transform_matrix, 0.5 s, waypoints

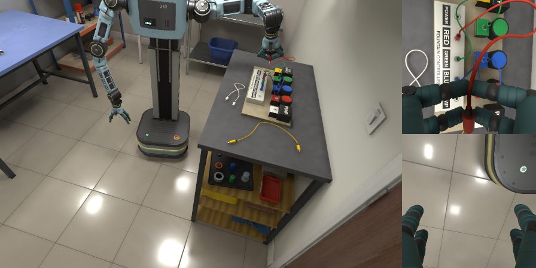R 203 -291 449, 0 0 -100, 0 100 0, 112, tips 19 -66 131, 19 66 131, -19 66 131, -19 -66 131. L 293 614 1083, -20 29 -94, 23 94 24, 0, tips 19 5 106, 19 -5 106, -19 -11 107, -19 11 107. Base. Camera 1396 249 1612, -70 4 -72, -4 99 9
right matrix: -1.000 0.000 -0.002 0.203 0.000 1.000 -0.001 -0.291 0.002 -0.001 -1.000 0.449; gripper: 0.112; thumb: 0.019 -0.066 0.131; index: 0.019 0.066 0.131; middle: -0.019 0.066 0.131; ring: -0.019 -0.066 0.131
left matrix: -0.952 0.233 -0.201 0.293 0.169 0.941 0.292 0.614 0.257 0.244 -0.935 1.083; gripper: 0.000; thumb: 0.019 0.005 0.106; index: 0.019 -0.005 0.106; middle: -0.019 -0.011 0.107; ring: -0.019 0.011 0.107
base: 0.000 0.000 0.000

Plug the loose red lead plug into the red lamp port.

right matrix: -1.000 0.000 -0.002 0.203 0.000 1.000 0.000 -0.291 0.002 0.000 -1.000 0.449
left matrix: -0.669 0.714 -0.207 0.353 0.414 0.589 0.694 0.633 0.617 0.379 -0.689 1.062; thumb: 0.019 -0.004 0.099; index: 0.019 0.010 0.093; middle: -0.019 0.005 0.093; ring: -0.019 -0.006 0.093
